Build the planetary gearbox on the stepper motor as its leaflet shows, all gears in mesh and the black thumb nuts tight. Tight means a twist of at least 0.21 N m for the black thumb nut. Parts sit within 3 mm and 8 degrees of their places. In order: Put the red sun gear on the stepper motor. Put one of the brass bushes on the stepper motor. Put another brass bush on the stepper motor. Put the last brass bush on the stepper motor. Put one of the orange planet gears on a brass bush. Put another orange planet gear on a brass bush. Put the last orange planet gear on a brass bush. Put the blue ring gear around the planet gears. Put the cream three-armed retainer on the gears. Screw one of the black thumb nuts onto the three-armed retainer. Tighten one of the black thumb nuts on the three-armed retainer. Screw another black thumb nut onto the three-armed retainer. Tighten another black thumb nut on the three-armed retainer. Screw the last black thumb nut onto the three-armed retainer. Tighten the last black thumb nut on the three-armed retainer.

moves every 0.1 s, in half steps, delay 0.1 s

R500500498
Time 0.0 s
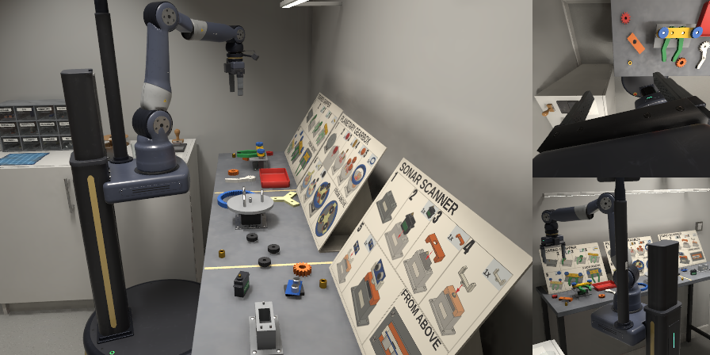C519 R467569702501600500534500406110e409495642

R509510496500502500500
R524524496500504500500
R543544494500506500500
R562562493500508500500
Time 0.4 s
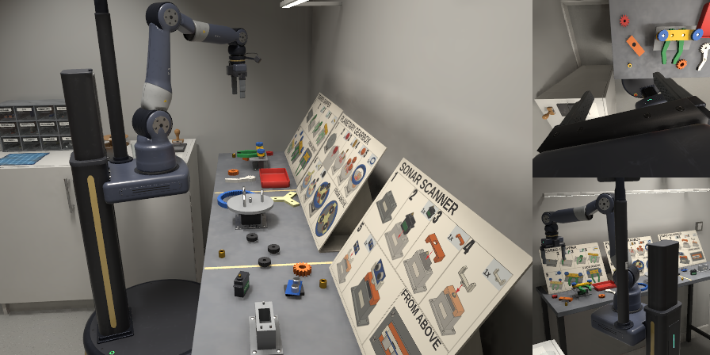C519 R472575702501600500531500405110e412496645

R572572492500510502500
R575576490500512500500
R575576490500512500500
R570570491500510498500
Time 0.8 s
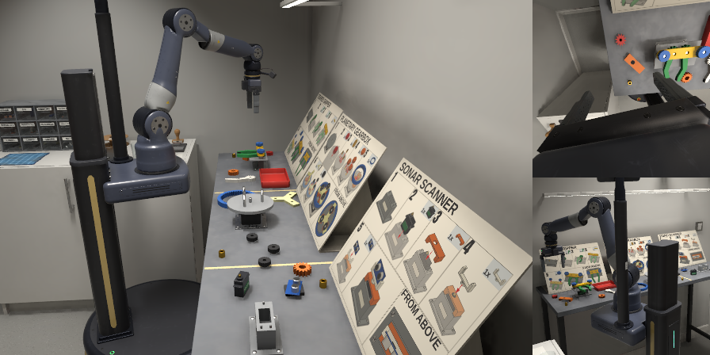C519 R486589700500600500524500403110e422500650

R560560493500510498500
R545546493500510498500
R528526495500510498500
R513512497500510498500
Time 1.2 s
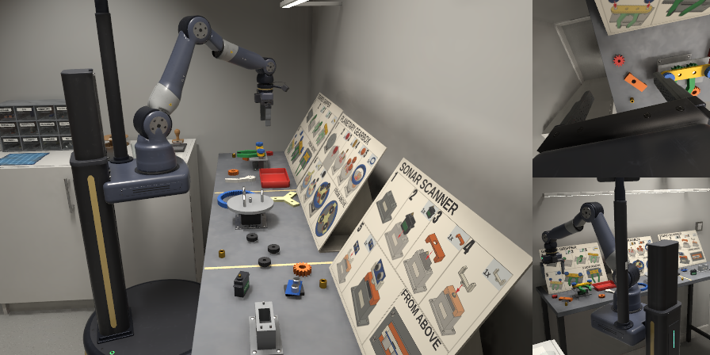C519 R498601699500600500517500401110e434506655

R505504497500510500500
R500502498500508500500
hold
hold
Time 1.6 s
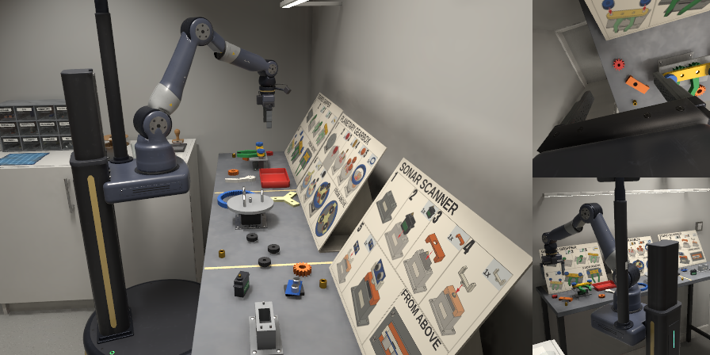C519 R499603699500600500510500401110e436508656

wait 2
R499498498
R499496496
hold
R499498498
hold
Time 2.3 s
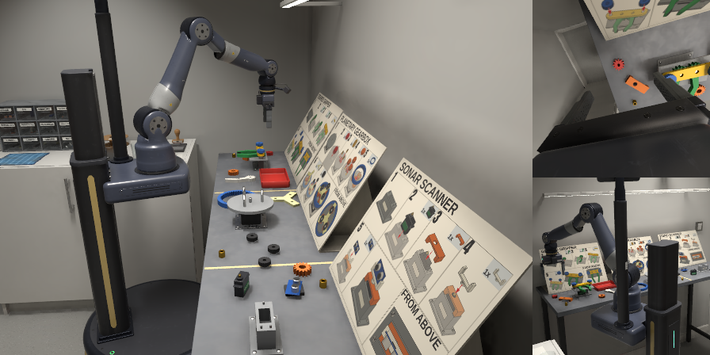C519 R499602699500600500510500401110e436507656

hold
R500518500500500500460
R502538500500500500460
R506562501500500500460
R506578501500500500460
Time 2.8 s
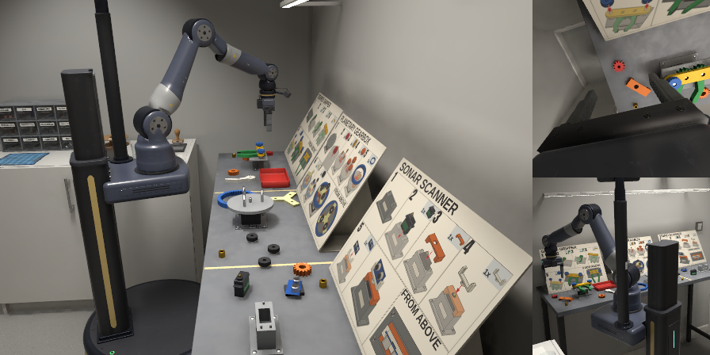C519 R500608699500600500510500401091e437509657

R503584503500500500463
R501578502
R500556500
R500536498
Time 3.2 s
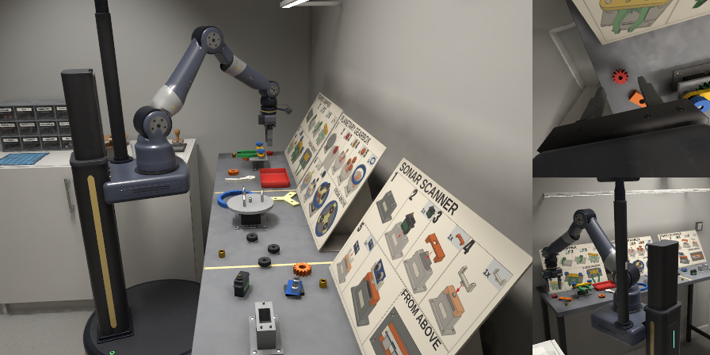C519 R501626700499600499510499401055e444515662

R500516498
R499508498
hold
R499500498
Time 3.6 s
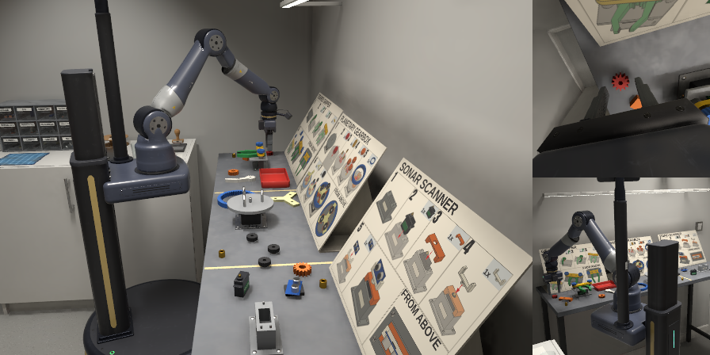C519 R501629700500600500510500401050e447517663

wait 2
R498506500502490500500
R498514500502480500500
R499518498500474500500
R499518498500474500491
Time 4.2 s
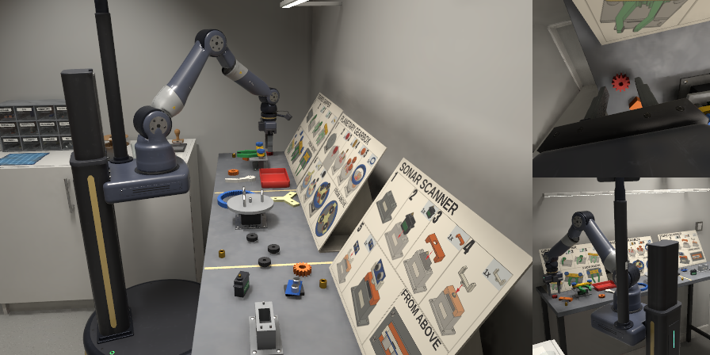C519 R501632700500600500520500402050e448518664

R498514500500480498500
R498510500500486498500
hold
hold
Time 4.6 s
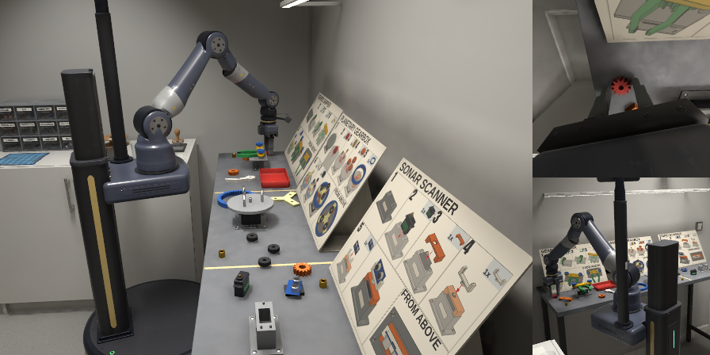C519 R501634700500600500533500405041e448519664

hold
R500498498500500500484
hold
hold
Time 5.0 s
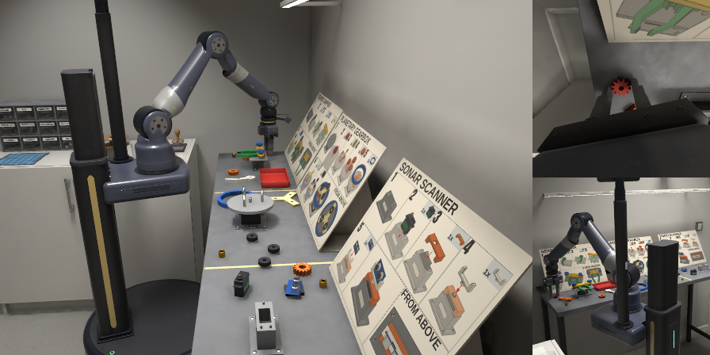C519 R501635700500600500534500406034e449520665

hold
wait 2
R499476498
R497450495
R496422484
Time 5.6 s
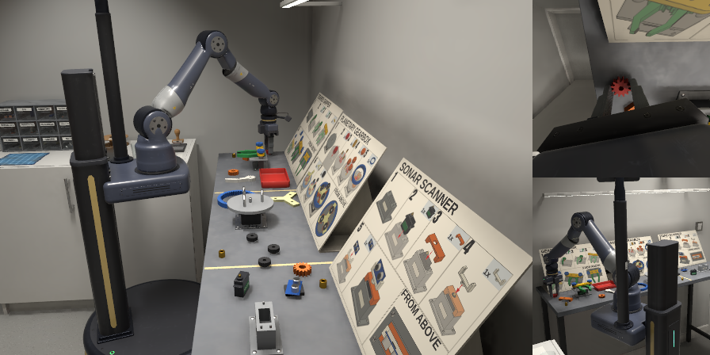C519 R501631700500600500534500406033e448519664

R495408470500502500500
R495410447500504502500
R494420426500504502500
R492438411500504500500
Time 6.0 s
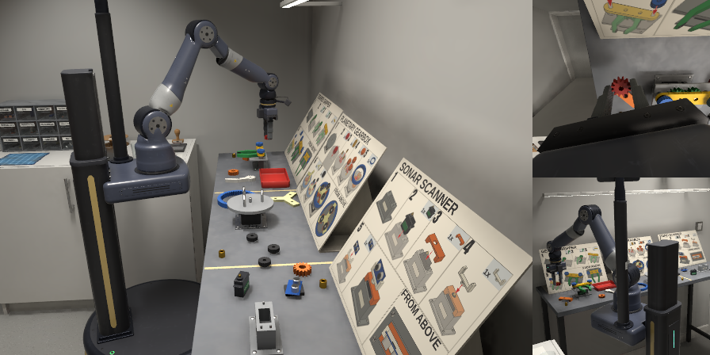C519 R500611689500600500531500405033e438507653

R490456402500506500500
R490470394500506500500
R489482392500506500500
R489490390
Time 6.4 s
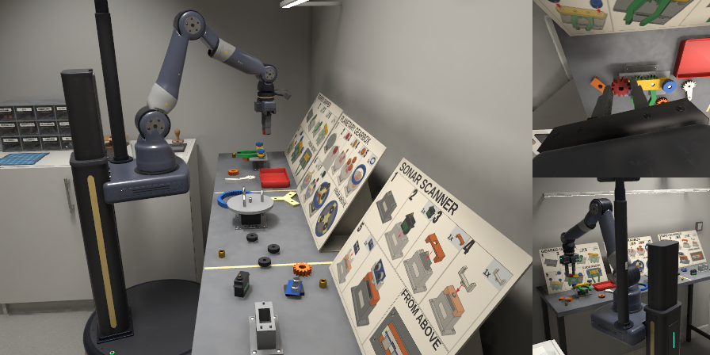C519 R498604670500600501528501404033e432502644

R490496388498504501500
R489500390498506501500
R489500390498506500500
R489498390500506500500
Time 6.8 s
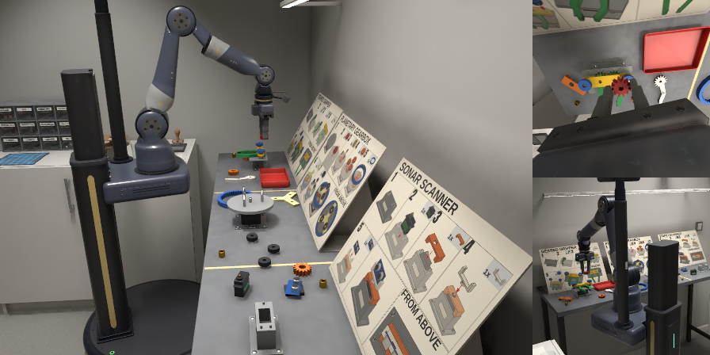C519 R496604643500600501524501403033e426499633

R490500392500506500500
R491500390498506500500
R491500390498504500500
R490500392498504500500
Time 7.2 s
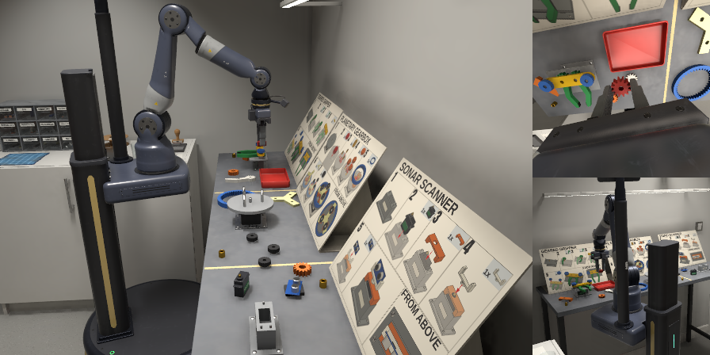C519 R493604620500600501520501402033e424498626

R490500388498506500500
R491498390498506500500
R491500390500506500500
R491500390500506502500
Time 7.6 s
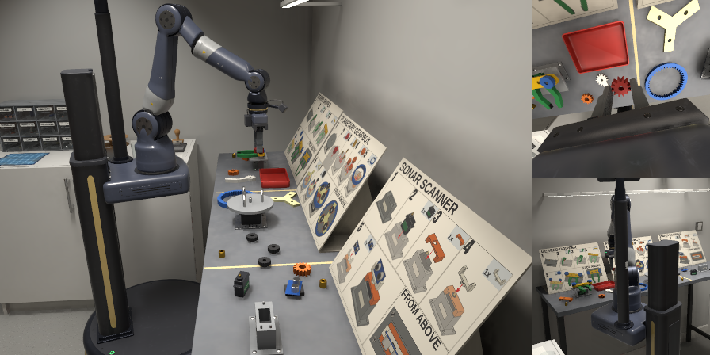C519 R491603596500600501516501401033e424499618

R490500392498504501500
R491500388498504500500
R491500390498506500500
R491500390498506500500
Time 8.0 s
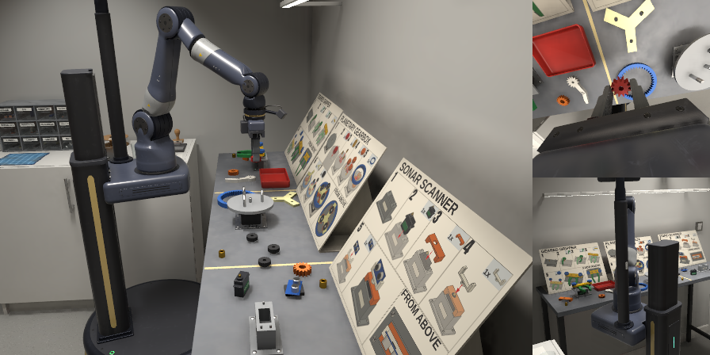C519 R489604575500600501513501401033e426500612

R491500390500506500500
R491500390500506500500
R490500392
R490502394498502500500
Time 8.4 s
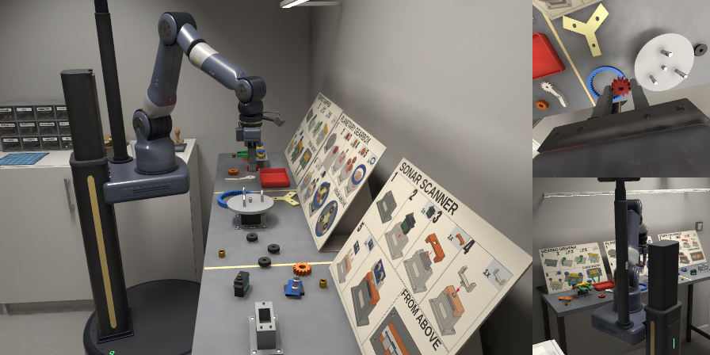C519 R487604551500600501508501400033e430505600

R490506401498504500500
R493514424
R495522453
R499520479
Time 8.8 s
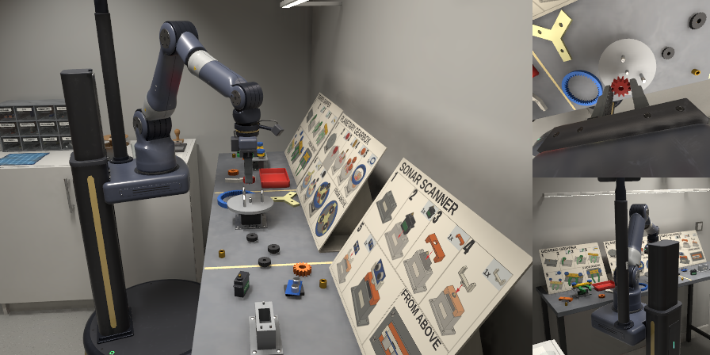C519 R485606532500600501507501400033e433512589

R500512494
R500504502
R500502502
R500500502
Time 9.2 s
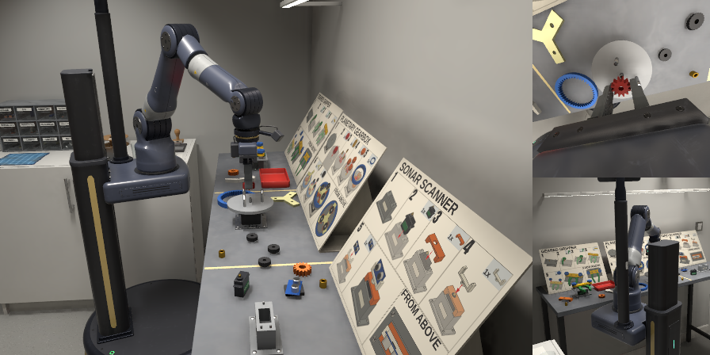C519 R485608530500600500507500400033e434514586

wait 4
R499500504
hold
hold
R500498502
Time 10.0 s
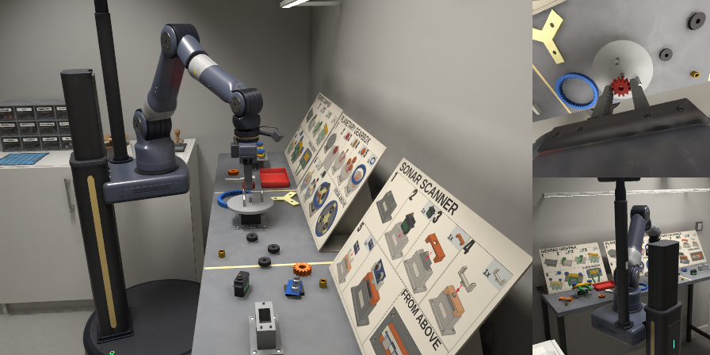C519 R485609530500600500507500400033e434513586

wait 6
R502498499
R503498495
R503500497
R500500498
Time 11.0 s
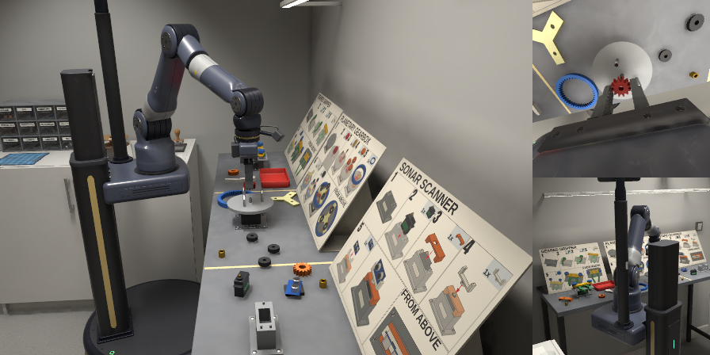C519 R486608530500600500507500400033e434514586

hold
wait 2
R500500500
R500500500500502500500
R500502502
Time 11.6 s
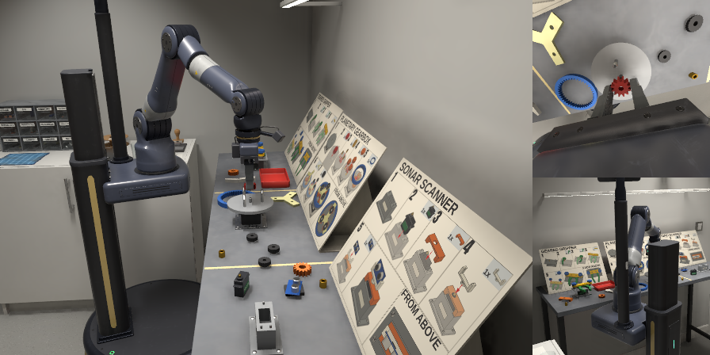C519 R486609529500600500507500400033e434514586

R500506502
R500510502
R500510502
R500510502
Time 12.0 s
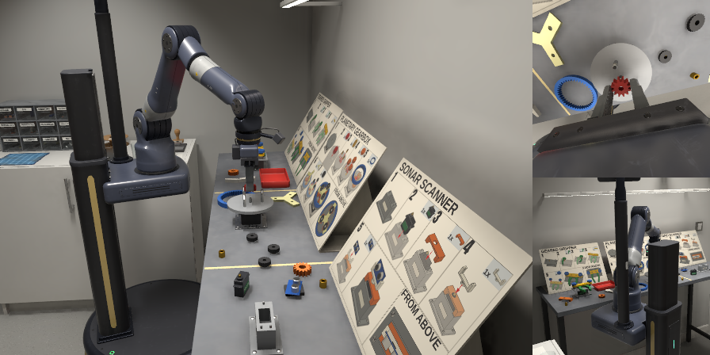C519 R486610529500600500506500400033e435515585

R500510500
R498510500
R498510501
R498512501
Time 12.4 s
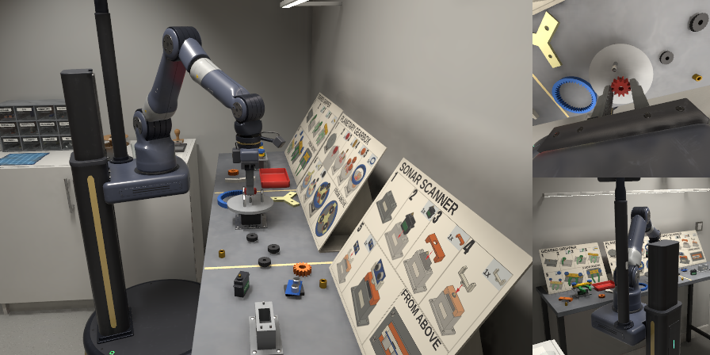C519 R486613529500600500506500400033e435515585

R500512502
R500510502
R500510502
R500510502
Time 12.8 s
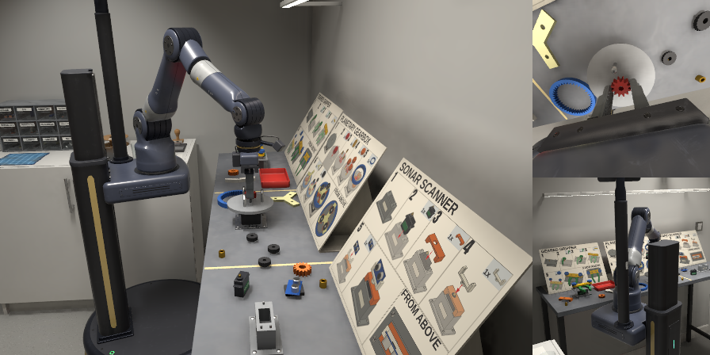C519 R486615529500600500506500400033e436516584

R500510502
R500510500
R500510500
R500510500
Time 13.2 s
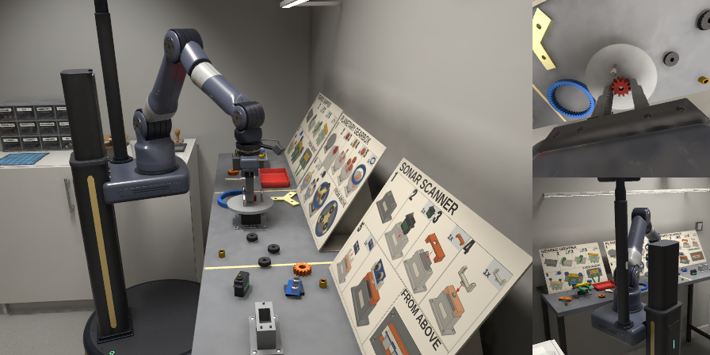C519 R486618529500600500506500400033e437517583

R500508502
R500504502
hold
hold
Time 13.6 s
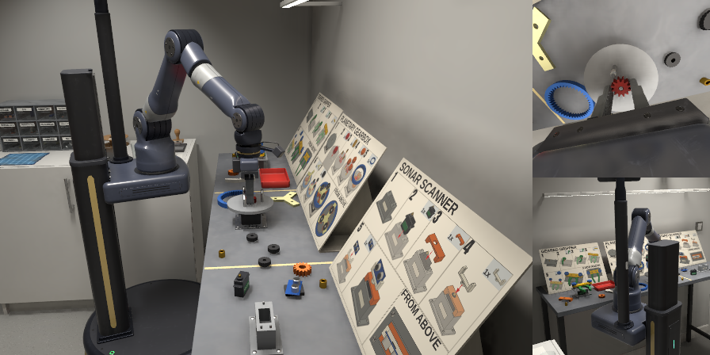C519 R486619529500600500506500400033e437517583

R500500500500500500500
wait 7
R500500500500500500510
R500500500500500500508
hold
hold
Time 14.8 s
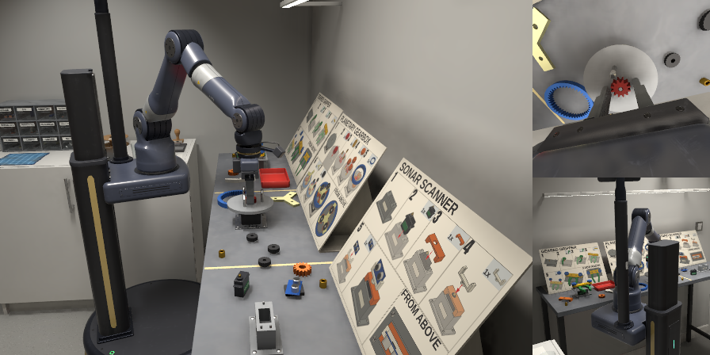C519 R486619529500600500506500400041e437518583

R498496501
R500480502
R500460502
R499448504
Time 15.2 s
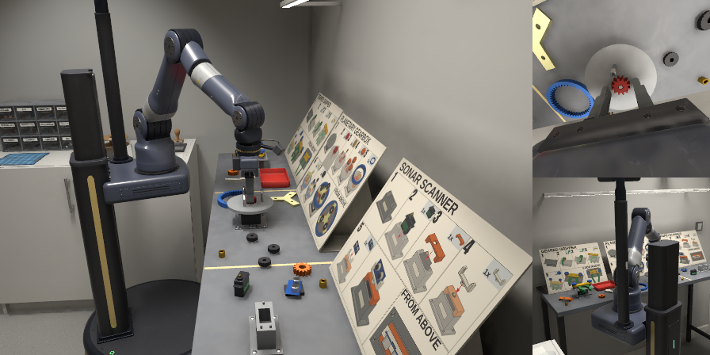C519 R486617529500600500506500400041e437517583

R498444510500500500490
R493456533
R490472563
R488484588
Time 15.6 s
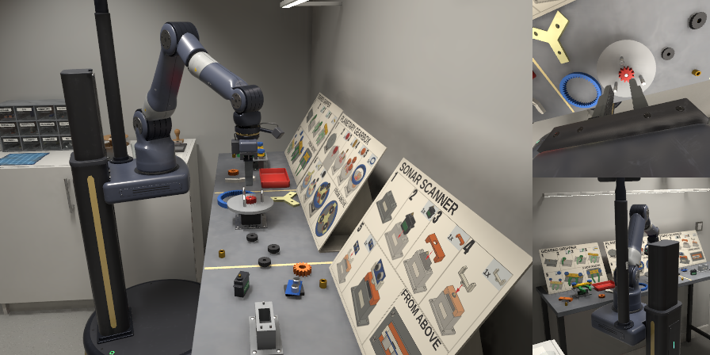C519 R486606534500600500506500400031e433512588

R486492604
R483498607
R483500607
R483500607
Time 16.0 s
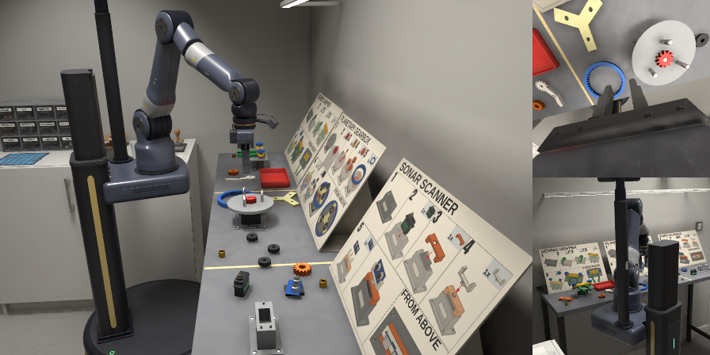C519 R482605559500600500506500400031e426502604

R483498607502498500500
R483498605
R483500605
R483500605
